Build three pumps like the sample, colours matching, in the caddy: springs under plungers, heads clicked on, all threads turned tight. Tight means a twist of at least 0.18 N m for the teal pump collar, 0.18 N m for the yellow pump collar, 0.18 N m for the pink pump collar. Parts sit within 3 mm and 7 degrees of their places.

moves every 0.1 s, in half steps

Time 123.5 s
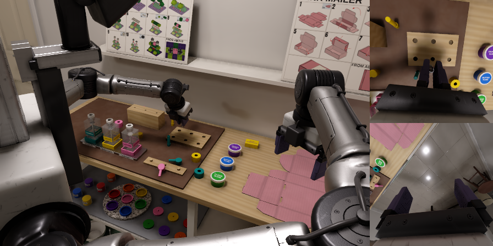C531 R566605380500600500550500413094e550572301 L498655512523591536584500446012e408608499

L390458457500490500500e397472504
L390458457498490501500e401472497
L388460458498490501500e399472491
L387462459498492501500
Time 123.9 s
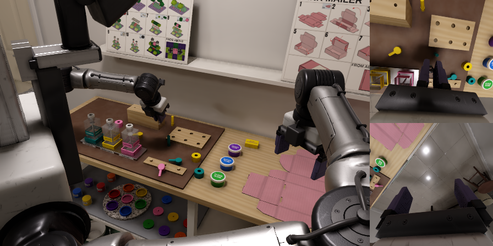C531 R566605380500600500550500413094e550572301 L478647505521590537587500451012e387602499

L388464458498492501500
L394470460498492501500
L404478466500492500500
L427492474500494500500
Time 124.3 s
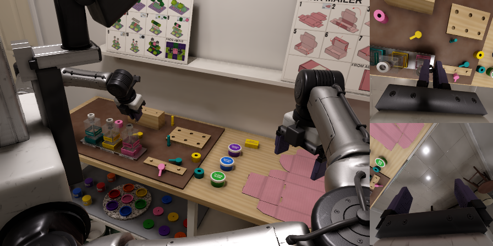C531 R566605380500600500550500413094e550572301 L454641496519590538590500457012e366598493

L452504483498496501500
L477508492
hold
hold
L500500500
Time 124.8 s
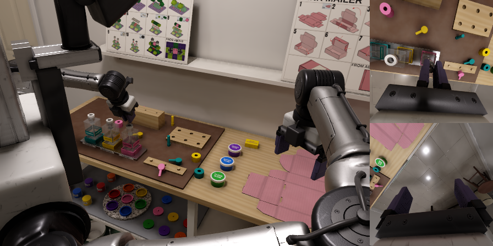C531 R566605380500600500550500413094e550572301 L449642494518591538591500458012e360597491

hold
L500504500493500504500
L500508500488500507500
L501506502489500506500
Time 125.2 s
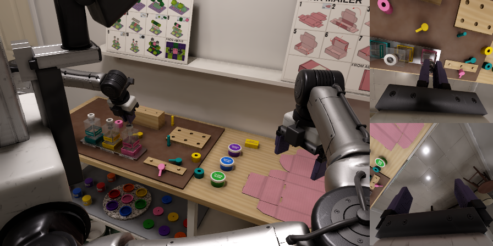C531 R566605380500600500550500413094e550572301 L449643494515593533591500458012e361597491

hold
hold
hold
hold
L499500498
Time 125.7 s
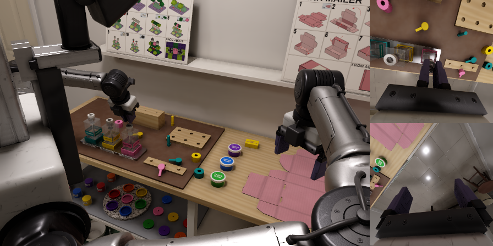C531 R566605380500600500550500413094e550572301 L449643495515594532591500458012e361597491

hold
hold
hold
L500506500
L498512501
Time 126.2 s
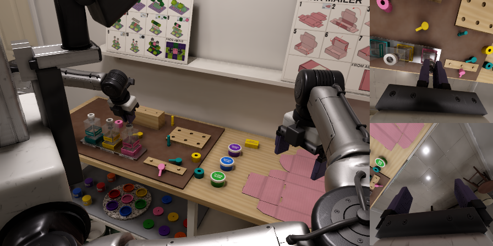C531 R566605380500600500550500413094e550572301 L449643494515594532591500458012e361597491

L500518500
L500518500
L499518498
hold
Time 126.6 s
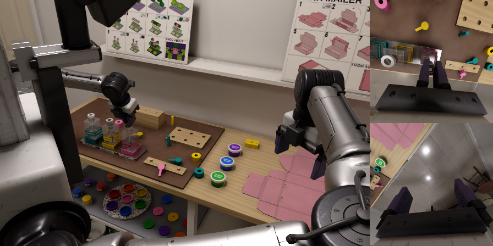C531 R566605380500600500550500413094e550572301 L449645495515594532591500458013e361598491

hold
hold
L498490496
L498474496
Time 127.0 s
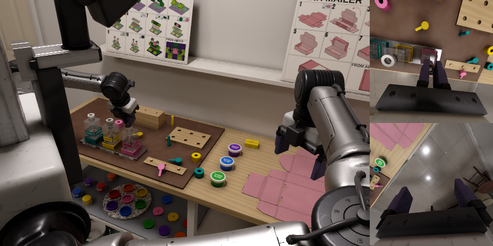C531 R566605380500600500550500413094e550572301 L449644494515594532591500458012e361598491

L499476498
L501490502
hold
hold
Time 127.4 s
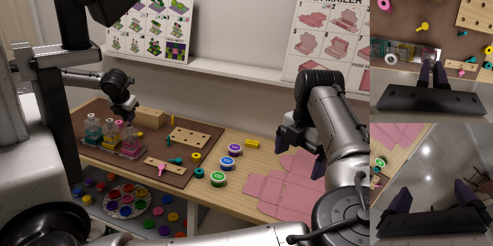C531 R566605380500600500550500413094e550572301 L449642494515594532591500458012e361597491

L500498500509488495500
L498498501517478493500
L497500499523474492500
L497500499523474492500
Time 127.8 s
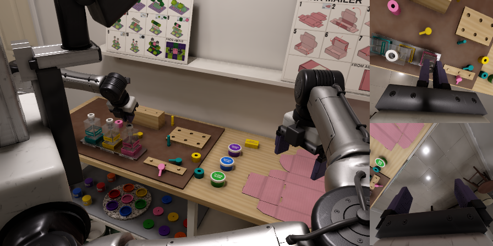C531 R566605380500600500550500413094e550572301 L449642494514589543595500469012e362598492

L499500498522474495500
L500500500523474497500
L500500500523474497500
L499500498523474497500
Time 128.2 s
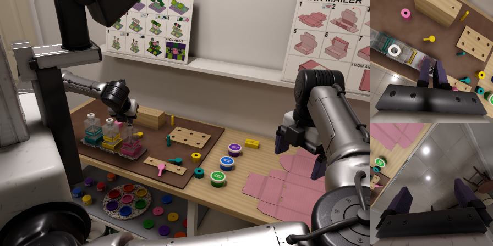C531 R566605380500600500550500413094e550572301 L448642494507580559599500488012e368600494

L499500498524474498500
L500500500522476499500
L502502499514486501500
L500502500505494502500
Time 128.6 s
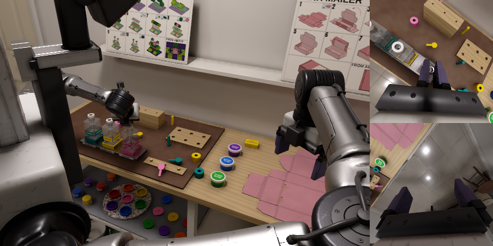C531 R566605380500600500550500413094e550572301 L448642494498571571600500503012e376603496

hold
L500500500
hold
L500502500
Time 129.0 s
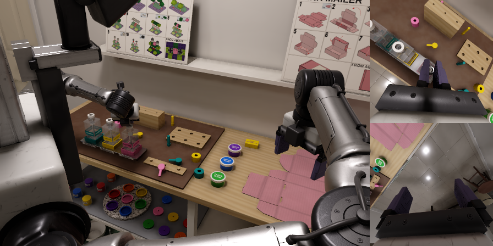C531 R566605380500600500550500413094e550572301 L448642494497570571600500504012e376603496

L497504499
L497504499
L498502501
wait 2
L500502500
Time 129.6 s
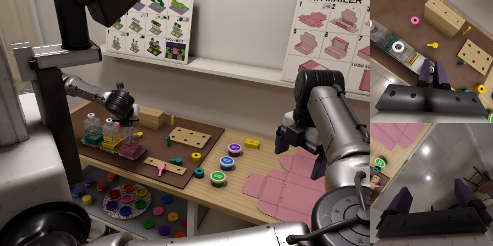C531 R566605380500600500550500413094e550572301 L448643494497571571600500504012e376603496

hold
L502506499
L500508500
L500510500e501494502
